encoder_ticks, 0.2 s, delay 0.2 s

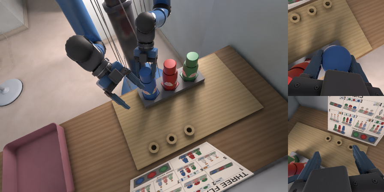R joints 3 14 127 24 -101 -21, 567 -150 360, 60 37 -71, 53 -85 0, 80. L joints -38 1 124 0 -95 0, 424 -56 233, 39 -31 -87, -62 -79 0, 62. Torso joints 774. Base. Camera 824 -145 829, -45 5 -89, 40 90 -15
2080,2209,3490,2320,904,1804,80,1611,2061,3453,2045,970,2051,62,774,0,0,2048

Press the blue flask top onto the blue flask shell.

2080,2209,3490,2320,904,1804,80,1612,2062,3456,2046,968,2050,82,774,0,0,2048
